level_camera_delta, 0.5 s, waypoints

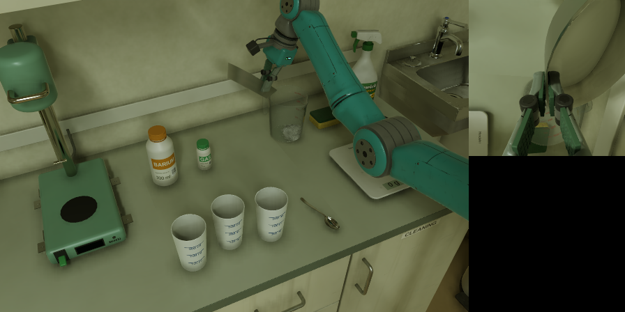R 65 583 981, -33 94 4, -53 -22 82, 2. Camera 1661, -2 65 76, 100 3 0

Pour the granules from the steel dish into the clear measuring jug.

R489524474525471481498
